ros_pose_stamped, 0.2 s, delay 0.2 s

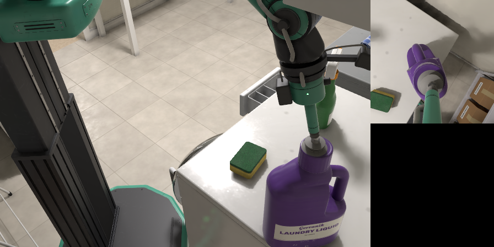R 595 -359 1117, 21 -17 -96, -16 -98 14, 0. Camera 419 -819 1648, -9 73 -68, 100 3 -9
pose: {position: {x: 0.5951, y: -0.3590, z: 1.1167}, orientation: {x: 0.988, y: -0.074, z: 0.114, w: 0.077}}
gripper: {position: 0.0000}

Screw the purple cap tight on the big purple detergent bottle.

pose: {position: {x: 0.5870, y: -0.3501, z: 1.0849}, orientation: {x: 0.975, y: -0.176, z: 0.124, w: 0.053}}
